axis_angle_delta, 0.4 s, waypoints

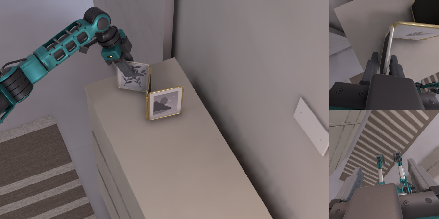R 484 1 271, 0 0 -100, 0 -100 0, 94. L 248 801 101, 42 9 -90, 20 -98 0, 26. Camera 712 -211 1373, -19 57 -80, 93 36 3

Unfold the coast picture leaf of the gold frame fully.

left position: 1.0 -0.5 8.5; rotation: -0.14 0.18 0.97 2.5; gripper: 3.4
